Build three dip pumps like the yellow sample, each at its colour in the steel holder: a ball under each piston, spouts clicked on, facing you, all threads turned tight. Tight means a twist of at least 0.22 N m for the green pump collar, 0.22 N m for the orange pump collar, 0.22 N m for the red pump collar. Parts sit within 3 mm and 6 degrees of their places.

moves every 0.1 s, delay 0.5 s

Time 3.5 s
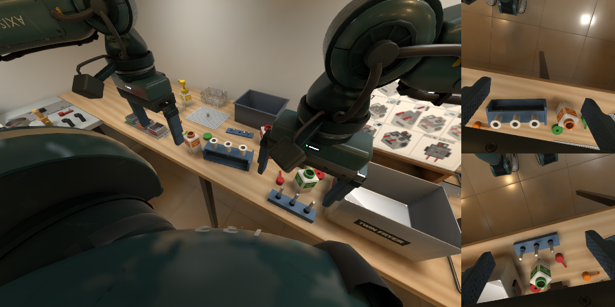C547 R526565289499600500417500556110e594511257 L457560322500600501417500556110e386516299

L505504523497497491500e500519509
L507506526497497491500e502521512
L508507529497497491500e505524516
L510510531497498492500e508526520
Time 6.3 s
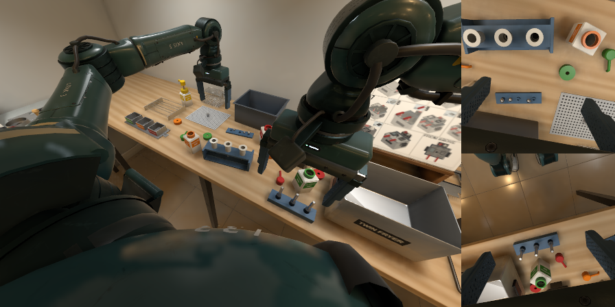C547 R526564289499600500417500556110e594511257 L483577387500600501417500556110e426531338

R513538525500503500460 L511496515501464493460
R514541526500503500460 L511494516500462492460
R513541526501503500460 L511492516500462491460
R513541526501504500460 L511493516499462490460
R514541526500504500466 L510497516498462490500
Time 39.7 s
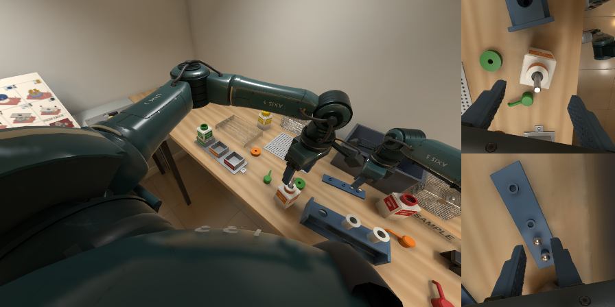C547 R615628327500600499570500571031e602550256 L547597316500600501413500451076e476540340

L500528500
L500525500
L500520500
L500511500
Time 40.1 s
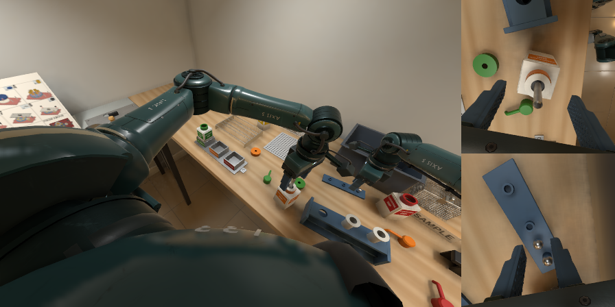C547 R615634326500600499574500567031e601554257 L547609316500600500413500450076e476546340

R500500500 L500504500
hold
hold
R500500500500500500480 L500500500500500500477
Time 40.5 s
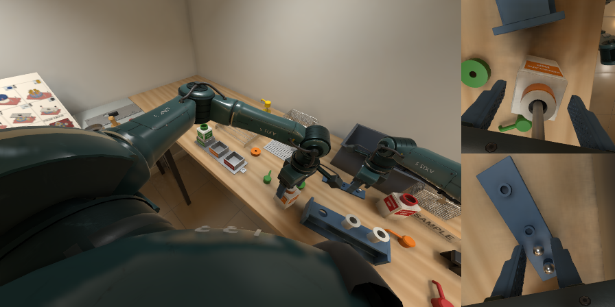C547 R615635326500600499574500567031e600554257 L547620316500600501413500450076e477552339

hold
hold
hold
hold
hold
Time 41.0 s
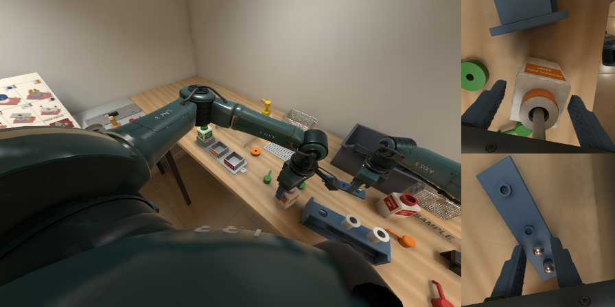C547 R615635326500600499574500567031e600554257 L547621316500600501413500450075e477552339

hold
hold
R497487496 L495486505
R493473492 L489471511500499500500
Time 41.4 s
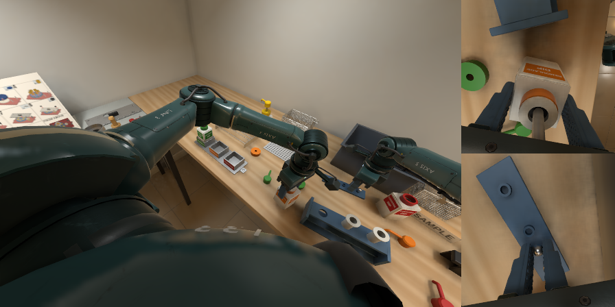C547 R615635326500600499574500567013e601554257 L547621316500600501413500450056e477552339

R487464483 L481462518500498500500
R479463474 L474462525500497500500
R473470467 L467470533500496500500
R469478462 L462481537500496500500
R467483460 L460489539500496500500
R467484460 L461491539500496500500
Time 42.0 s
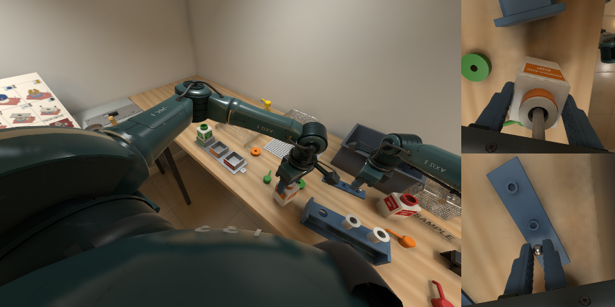C547 R613627324500600500574500567013e607547251 L544613319500600501414500449056e470547341

R467485460 L460492540500495501500
R469487461e507486480 L460492540500495501500e463492496
R475492469e504491487 L460492539500496500500
R482497479 L460492540500496500500
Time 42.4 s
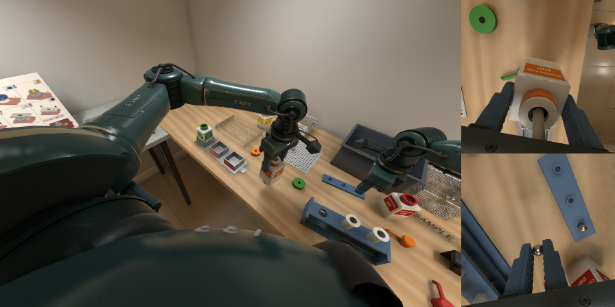C547 R601615309501600500574499567013e617537237 L529601334500600501417500444056e452542344

R491500489 L460495540500495500500
R498500497499500500500 L461500539501495500500
R500500500 L463512537501496500500
L466522534500496500500
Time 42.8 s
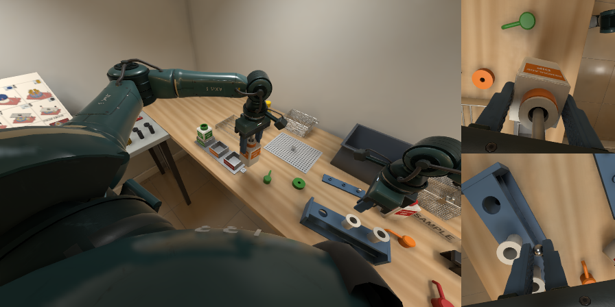C547 R587608293501600501574499567013e621532228 L511598352500600500421500439056e435539342

L475524524
L485519515501498501500
L493510507
L498503502500500500500
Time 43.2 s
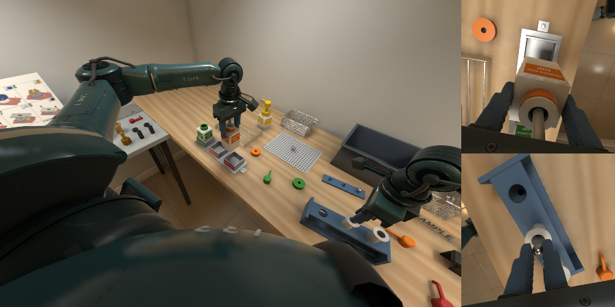C547 R584608289501600500574500567013e621532227 L494597369500600501425500433056e424540338

hold
hold
hold
hold
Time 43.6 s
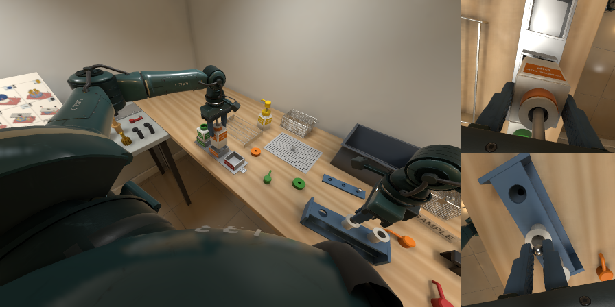C547 R584608289501600500574500567013e621532227 L484607379499600501428500431056e422543337

hold
L501499499
hold
L501500500
hold
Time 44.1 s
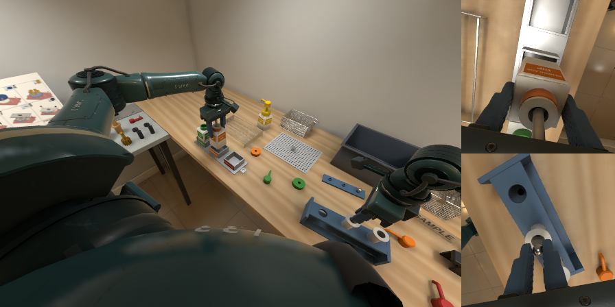C547 R584608289500600500574500567013e621532227 L484607379499600500428500431056e422543337

hold
R500504500 L500507501
R500509500 L500514501
R500511500 L500515501
R500510500500500500511 L500510500
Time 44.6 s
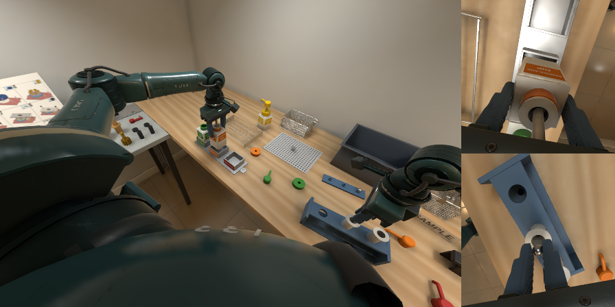C547 R584608289500600500574500567013e621532227 L484607379499600500428500431056e422543337

R500507499 L500504500
L500501500
hold
hold
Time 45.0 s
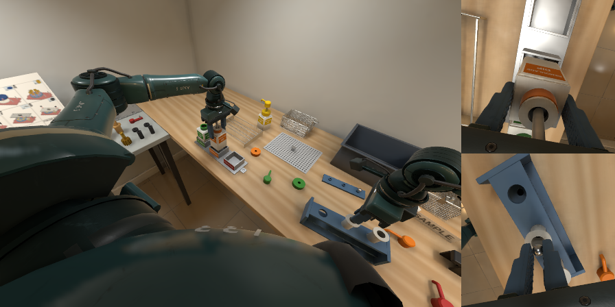C547 R584611289501600500574500567013e621534227 L484611379499600500428500431056e423545337

hold
hold
hold
L499500500
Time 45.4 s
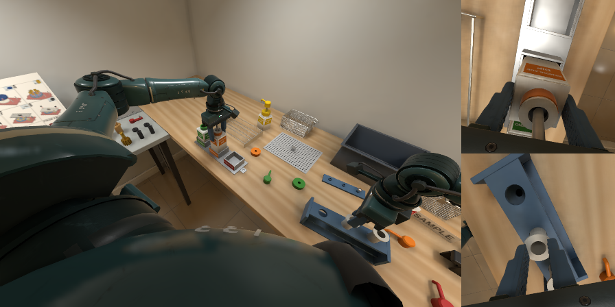C547 R584613289501600500574500567024e621535227 L484613379499600500428500431056e423545338

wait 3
L500507500
L500514500
L500516500
L500515500500500500514
L500509500
hold
L500500500
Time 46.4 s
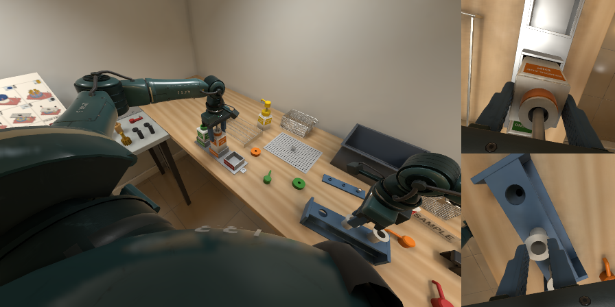C547 R584613289501600500574500567024e621535227 L484615379499600500428500431056e423546338

hold
hold
R505494493 L501484500
R510488483500499500504 L503467499500499500500
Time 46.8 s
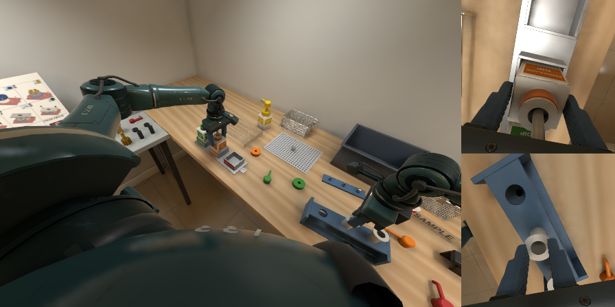C547 R584613289501600500574500567024e621535227 L484620379499600500428500431069e424548338

R517489470 L509455499501496500500e500483501
R523494460 L517453499500494500500e508482504
R527499456 L527468499500491500500
R527503455500499501500 L534490499500487500496
R527505455 L541512499500485500500
